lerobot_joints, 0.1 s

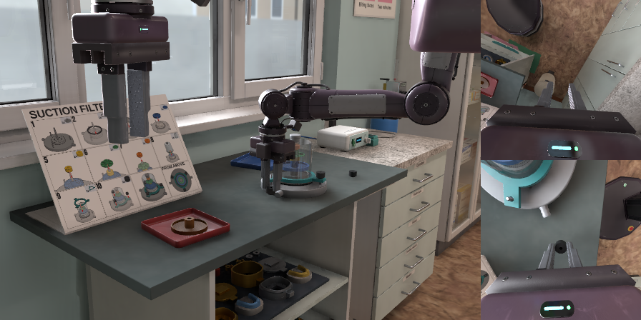R joints 2 0 2 88 -28 -90 -44, 454 -199 63, 0 1 -100, -94 35 1, 23. L joints -15 112 1 101 -72 18 106, 400 496 334, 0 0 -100, 0 100 0, 30. Torso joints 871. Base. Camera 92 948 438, 35 -90 -25, -93 -37 1
{"right_j1.pos": 1.8, "right_j2.pos": -0.3, "right_j3.pos": 2.1, "right_j4.pos": 88.2, "right_j5.pos": -27.5, "right_j6.pos": -90.0, "right_j7.pos": -44.0, "right_grip.pos": 21, "left_j1.pos": -14.5, "left_j2.pos": 111.9, "left_j3.pos": 0.8, "left_j4.pos": 100.5, "left_j5.pos": -71.5, "left_j6.pos": 18.0, "left_j7.pos": 106.4, "left_grip.pos": 28, "t1.pos": 871.5, "forward.pos": 0.0, "left.pos": 0.0, "turn_left.pos": 0.0}

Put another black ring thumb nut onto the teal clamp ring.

{"right_j1.pos": 5.7, "right_j2.pos": -0.7, "right_j3.pos": 8.8, "right_j4.pos": 85.8, "right_j5.pos": -41.9, "right_j6.pos": -92.2, "right_j7.pos": -62.8, "right_grip.pos": 11, "left_j1.pos": -14.4, "left_j2.pos": 111.8, "left_j3.pos": 0.7, "left_j4.pos": 100.5, "left_j5.pos": -71.6, "left_j6.pos": 18.0, "left_j7.pos": 106.3, "left_grip.pos": 28, "t1.pos": 871.5, "forward.pos": -0.1, "left.pos": 0.0, "turn_left.pos": 0.0}
